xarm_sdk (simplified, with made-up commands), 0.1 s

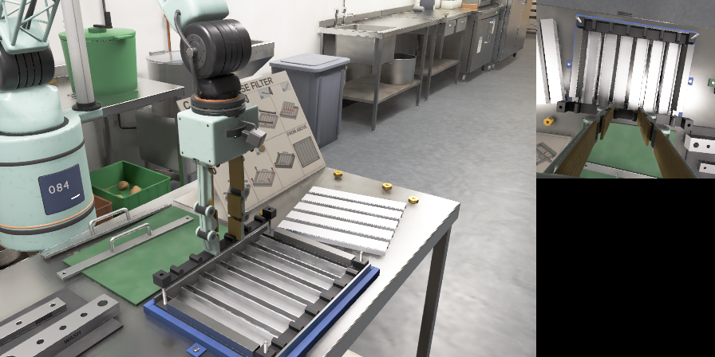R 812 -65 958, 0 0 -100, 0 -100 0, 55. Base. Camera 1357 -640 1422, -56 73 -41, 79 61 0
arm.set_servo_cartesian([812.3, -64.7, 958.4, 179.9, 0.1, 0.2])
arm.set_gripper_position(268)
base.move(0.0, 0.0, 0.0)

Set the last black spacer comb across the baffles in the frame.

arm.set_servo_cartesian([812.3, -64.7, 955.4, 179.9, 0.1, 0.2])
arm.set_gripper_position(230)
